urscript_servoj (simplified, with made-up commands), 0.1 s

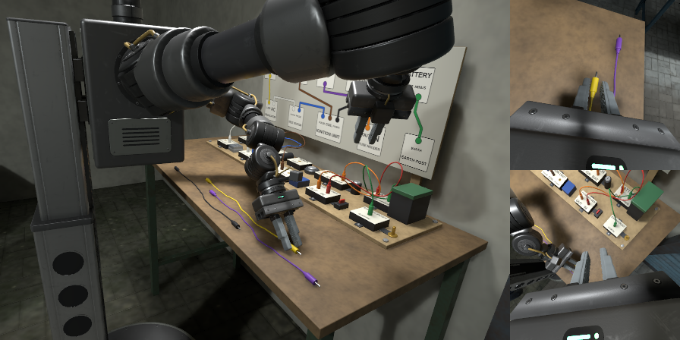R joints 128 71 -108 119 -66 24 88, 470 -346 274, 27 46 -85, 87 -50 0, 20. L joints 71 -17 -101 87 -37 -28 92, 349 -302 17, 8 -69 -72, -99 -12 0, 20. Torso joints 738. Base. Camera -32 -836 415, 43 84 -33, 90 -43 6
right: servoj([2.2424, 1.2315, -1.8886, 2.0830, -1.1567, 0.4252, 1.5310])
right: rq_move(209)
left: servoj([1.2333, -0.2938, -1.7650, 1.5249, -0.6417, -0.4880, 1.6141])
left: rq_move(209)
set_torso([0.738])
set_base([0.000, 0.000, 0.0000])

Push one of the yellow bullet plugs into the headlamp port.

left: servoj([1.2329, -0.2932, -1.7653, 1.5261, -0.6419, -0.4889, 1.6145])
left: rq_move(255)
set_base([0.000, 0.000, -0.0002])
